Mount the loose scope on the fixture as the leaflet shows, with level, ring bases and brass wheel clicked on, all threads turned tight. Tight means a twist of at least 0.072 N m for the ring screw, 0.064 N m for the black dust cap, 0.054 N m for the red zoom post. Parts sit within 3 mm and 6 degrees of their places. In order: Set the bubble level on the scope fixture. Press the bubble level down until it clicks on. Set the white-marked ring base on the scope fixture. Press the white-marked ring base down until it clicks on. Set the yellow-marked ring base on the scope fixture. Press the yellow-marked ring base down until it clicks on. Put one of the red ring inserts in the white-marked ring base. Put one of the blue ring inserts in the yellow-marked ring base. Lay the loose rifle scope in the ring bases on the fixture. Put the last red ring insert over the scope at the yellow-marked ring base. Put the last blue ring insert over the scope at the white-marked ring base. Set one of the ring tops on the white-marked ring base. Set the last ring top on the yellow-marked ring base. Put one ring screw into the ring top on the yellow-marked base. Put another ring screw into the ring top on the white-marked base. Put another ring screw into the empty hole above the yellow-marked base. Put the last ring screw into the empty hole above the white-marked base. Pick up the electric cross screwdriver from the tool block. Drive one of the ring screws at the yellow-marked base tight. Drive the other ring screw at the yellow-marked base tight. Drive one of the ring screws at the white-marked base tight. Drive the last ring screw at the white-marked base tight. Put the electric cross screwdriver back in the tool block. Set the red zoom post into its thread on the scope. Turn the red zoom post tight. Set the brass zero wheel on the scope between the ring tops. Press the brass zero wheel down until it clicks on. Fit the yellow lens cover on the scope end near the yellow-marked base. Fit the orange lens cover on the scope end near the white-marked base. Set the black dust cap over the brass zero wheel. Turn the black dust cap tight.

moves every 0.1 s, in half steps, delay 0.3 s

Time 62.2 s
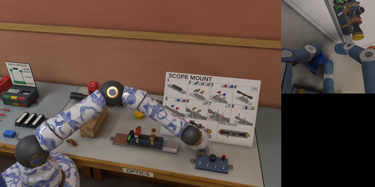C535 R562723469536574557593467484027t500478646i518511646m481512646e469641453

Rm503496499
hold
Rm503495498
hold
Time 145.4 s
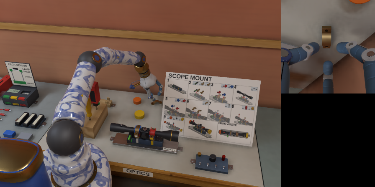C535 R513715552533594508524484596033t500475646i521512647m479512647e445627487

R519532500502502501500
R516532500
R511522502
R504512500
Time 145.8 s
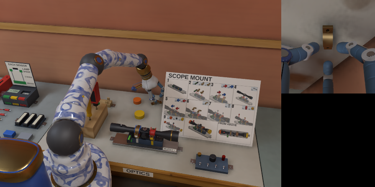C535 R516719552533594508525483595033t500475646i521512647m479512647e447630488

hold
hold
hold
Rt500502501i497498500m503498500
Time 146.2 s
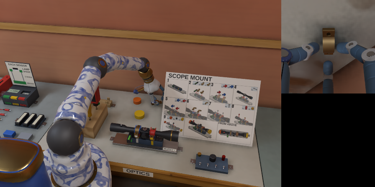C535 R518723552533594508525483595033t500475646i521512647m479512647e450634488

Rt500507501i493495500m508495500
Rt500507500i495497499m505497499
Rt500505498i494496497m507496497
Rt500503500i498499500m502499500
Rt500502500i499499500m501500500
Rt500505498i496497498m504498498
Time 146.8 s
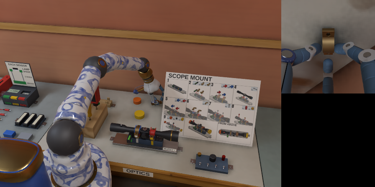C535 R517723552533594509525482595022t500480647i516509647m484509647e449634488

Rt500506497i493495496m505497497
Rm506497498
Rm503498499
Ri495494498
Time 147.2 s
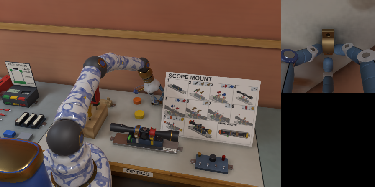C535 R517723552533594509525482595018t500482647i515509646m487508646e449634488

hold
hold
hold
hold
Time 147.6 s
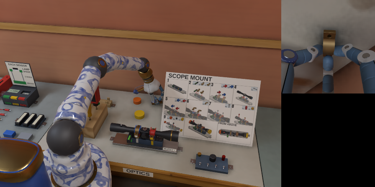C535 R517723552533594509525482595013t500483646i513510646m492505644e449634488

hold
R500482500500502500500i496493497
R500466500500504500500
R497456498500510500500
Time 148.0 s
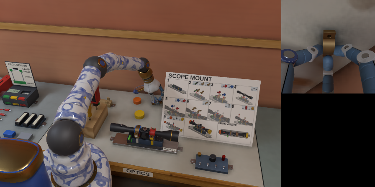C535 R517723552533594509525482595012t500483646i513510646m492505643e449634488

R489458495498520499500
R461466483498538499500
R432476470500556500500
R408486458499574502500
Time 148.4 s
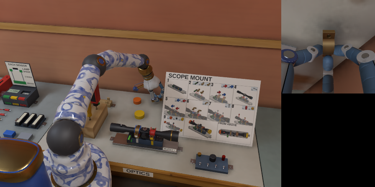C535 R517717552534594508529482594012t500483646i514509646m492505643e449631488

R402496454497586501500e427510505
R400500453497592501500e434518504
R403502452497594501500
R401500451497592501500
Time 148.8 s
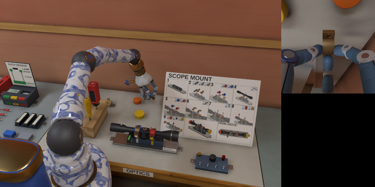C535 R505712546534594495561482577012t500483646i514509646m492505643e437627488

R401502451497590501500
R411514457497578501500
R432530466497560501500i496492497
R463540480499538502500
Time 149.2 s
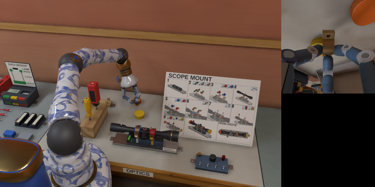C535 R484712536523594475596482522013t500483646i514509646m492505643e425629488

R488538493499520502500
R498524499499508502500t500503499i496500498m501500500
R500508500t500502500
Rt500496502i503505503m495503503
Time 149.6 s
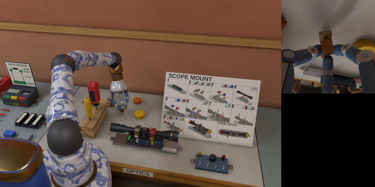C535 R469717529511594467596482479009t500485645i512505645m492505643e418630487

Rt500496502m496502503
Rt500500501i499500500m501499500
Rt500498501i503502501m496502501
R500492500t500492501i508505501m491505501
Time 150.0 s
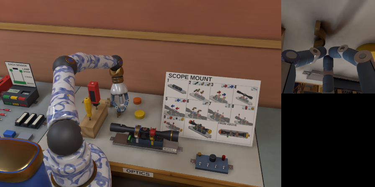C535 R469720528509594466595482475006t500488645i509505644m491505644e420632488

R500482500t500486501i514508502m486508502
R501478498506514501500t500483500i516509501m484509501
R501482498515530502500t500482500i516509500m484510500
R503486499524546503500t500482500i517509500m483510500
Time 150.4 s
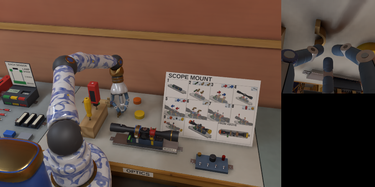C535 R469719528509594466595482475021t500481647i516509646m484509646e420632488

R501488503529558502500t500482500i516509500m484510500
R500492504532562498500
R500500507529560494500e472476485
R499502506523548493500t500498500
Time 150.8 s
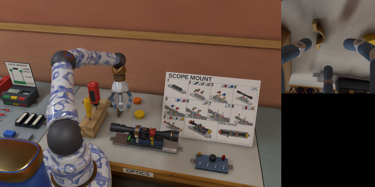C535 R469716529502597475589487456059t500461647i532518647m468519647e420625486

R499504506515532495500
R500502504509518496500
hold
hold
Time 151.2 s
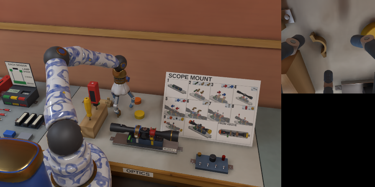C535 R469716530499600498560499420083t500450647i543524647m457525647e415619483

hold
R500508500
R499520497
R499532497497498501500
R499538497
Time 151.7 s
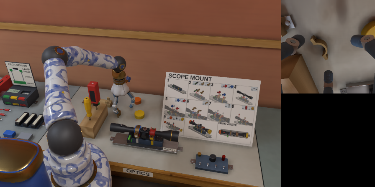C535 R469716531500600500556500417084t500449647i543525647m457525647e414619482

R500534500
R500524500
R500512500
hold
